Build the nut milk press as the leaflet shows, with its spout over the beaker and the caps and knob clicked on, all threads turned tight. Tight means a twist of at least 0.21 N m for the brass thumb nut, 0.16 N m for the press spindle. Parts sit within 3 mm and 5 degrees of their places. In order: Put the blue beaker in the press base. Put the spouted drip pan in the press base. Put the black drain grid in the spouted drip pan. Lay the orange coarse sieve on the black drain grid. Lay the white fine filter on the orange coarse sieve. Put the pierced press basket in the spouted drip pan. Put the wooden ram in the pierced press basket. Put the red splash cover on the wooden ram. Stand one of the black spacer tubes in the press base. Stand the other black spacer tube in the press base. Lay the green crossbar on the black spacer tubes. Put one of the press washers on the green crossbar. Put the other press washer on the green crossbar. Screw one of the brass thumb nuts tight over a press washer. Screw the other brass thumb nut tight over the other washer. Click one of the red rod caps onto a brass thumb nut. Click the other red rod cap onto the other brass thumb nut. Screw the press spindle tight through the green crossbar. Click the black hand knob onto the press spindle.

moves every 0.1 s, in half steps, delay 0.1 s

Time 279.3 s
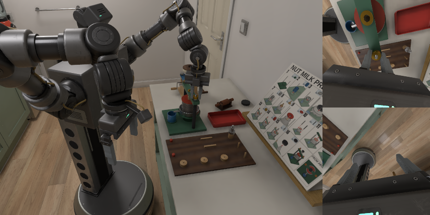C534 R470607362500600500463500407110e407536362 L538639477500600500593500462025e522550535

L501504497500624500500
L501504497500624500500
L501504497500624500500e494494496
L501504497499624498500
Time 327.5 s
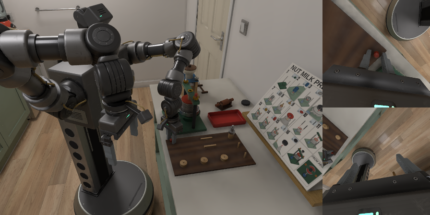C534 R471607362500600500463500407110e407536362 L508687454500600500438500579030e528582500

hold
L500498500498500501470
hold
hold
hold
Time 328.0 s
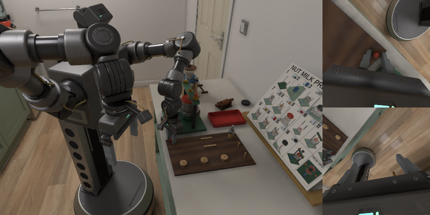C534 R471607362500600500463500407110e407536362 L508687454500600500438500579030e528582501

hold
hold
hold
hold
hold
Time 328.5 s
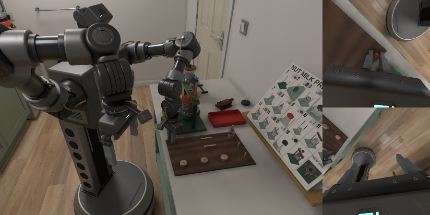C534 R471607362500600500463500407110e407536362 L508687454500600500438500579014e528582501

hold
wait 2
L501474506
L504444513
L512418534
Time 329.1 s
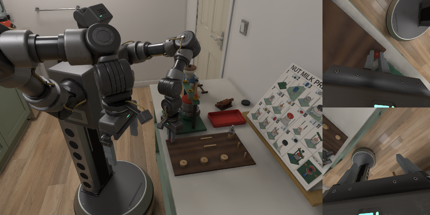C534 R471607361500600500463500407110e407536362 L508683455500600499438500579014e528579503

L518408556e501422571
L526406572502498499500e501418589
L527406574e497424595
L528404575e492430602
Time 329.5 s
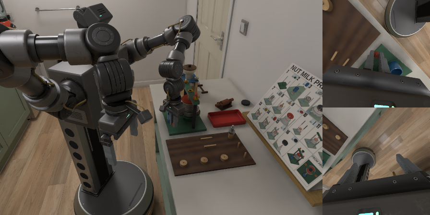C534 R471607362500600500463500407110e407536362 L512667465500600499438501578014e528567514

L527406574501498502500e486434604
L528406575
L529410577
L532416584500498500500
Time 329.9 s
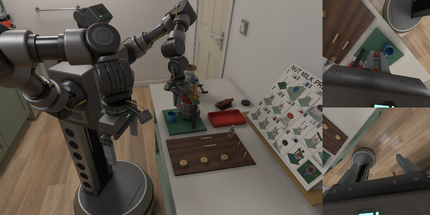C534 R471607362500600500463500407110e407536363 L517649480500600499437500578014e525554534

L533424591
L535436596
L538444602e466480605
L541456607502498499500
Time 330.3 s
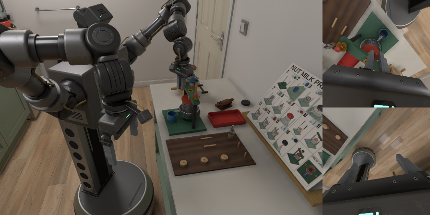C534 R471607362500600500463500407110e407536362 L523635498500600499436501577014e520548556

L538468606
L533482591
L528490571
L517496539
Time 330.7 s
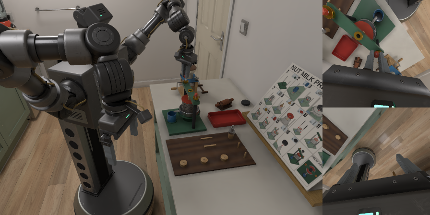C534 R470607362500600500463500407110e407536362 L529629517500600499436501577014e514548576

hold
hold
L499500498
hold
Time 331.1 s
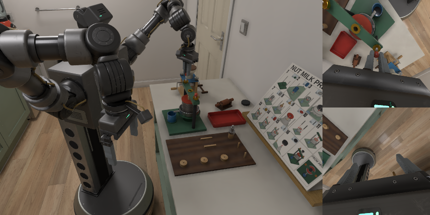C534 R470607361500600500463500407110e407536362 L531628520500600500436500577014e513549580

L501504502
L500508500
L497512499501500502500
L497512499
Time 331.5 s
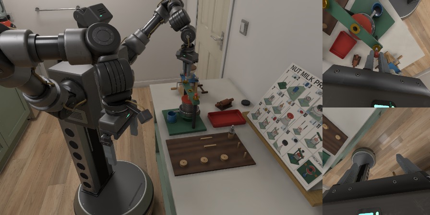C534 R471607362500600500463500407110e407536362 L531630520500600500436500577014e514549580

L499512498
L500512500
L500512500
L498510501
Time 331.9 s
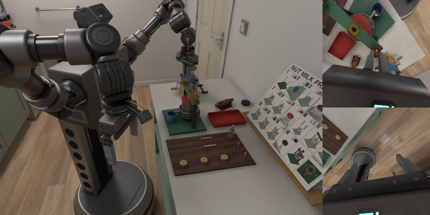C534 R471607362500600500463500407110e407536362 L530632520500600500436500577014e515551579

L500510500
L500510500
L500510500
L500510500e498498496
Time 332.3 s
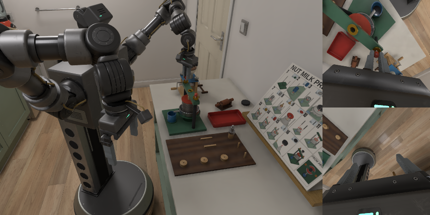C534 R471607362500600500463500407110e407536362 L530634520499600500436500577014e516551579

L500508500e498498496
L500504500
hold
hold
L500506500
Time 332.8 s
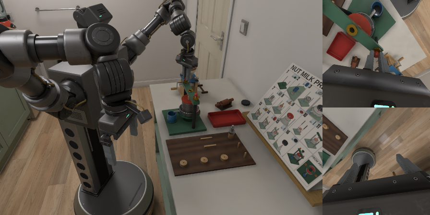C534 R470607362500600500463500407110e407536362 L530635520500600500436500577014e515551579

L500510500
L500514500
L500518500
L500520500
L500522500
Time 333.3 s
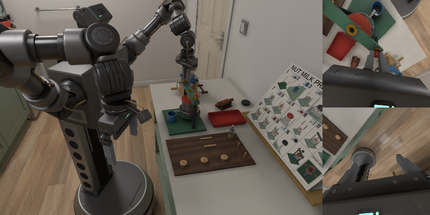C534 R470607362500600500463500407110e407536362 L530635520500600500436500577014e516551579

hold
hold
L500510500
L500500500
L500498500
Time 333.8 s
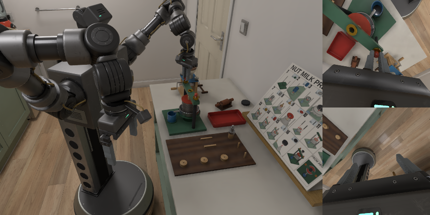C534 R470607362500600500463500407110e407536362 L530635520500600500436500577014e516551579

hold
L500496500
hold
hold
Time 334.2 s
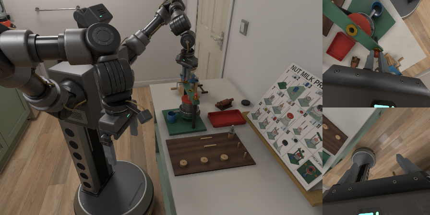C534 R471607362500600500463500407110e407536363 L530635520499600500436500577014e516552579

L500500500
hold
hold
hold
L500500500500500500513
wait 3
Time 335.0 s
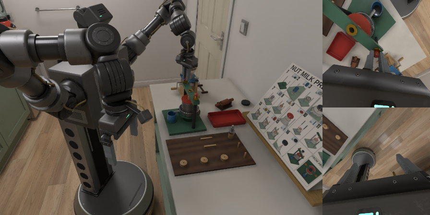C534 R471607362500600500463500407110e407536363 L530635520500600500436500577022e516552579

hold
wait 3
L502472499
L507448497500494500500
L530446483500466500500
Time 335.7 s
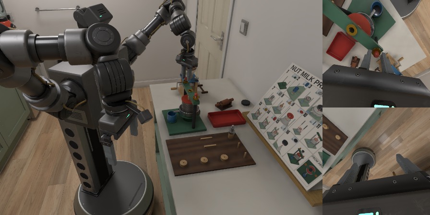C534 R471607362500600500463500407110e407536363 L531632520500600500436500577027e514550579

L552470470500434500504
L568502462500414500500e525502446
L571524463502410499508
L563536469502406499500
